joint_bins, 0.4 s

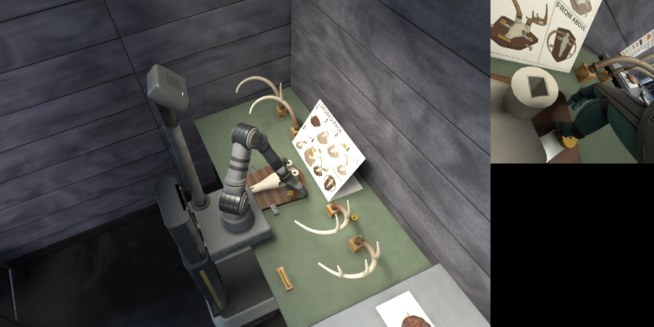R joints -48 34 -18 129 -60 32 144, 388 72 41, 0 0 -100, 57 -82 0, 37, tips 17 17 104, 20 66 105, 6 67 106. Torso joints 590. Base. Camera -72 -711 1460, 17 59 -79, 92 -39 -9

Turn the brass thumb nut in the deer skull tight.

130 128 124 129 124 124 127 116 125 125 129 128 128 128 128 128 128 128 128 128 128
